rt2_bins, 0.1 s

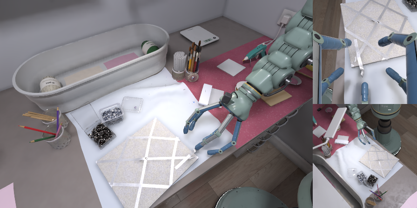R 420 -136 71, 54 48 -69, -3 -81 -59, 92, tips 0 -52 191, 50 -16 192, 31 42 192, -31 42 191, -49 -16 191. Camera 473 138 567, 19 -61 -77, -97 -25 -4

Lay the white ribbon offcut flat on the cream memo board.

0 128 128 128 128 128 128 125 128 128 128 128 128 128 128 128 128 128 128 128 128 128 128
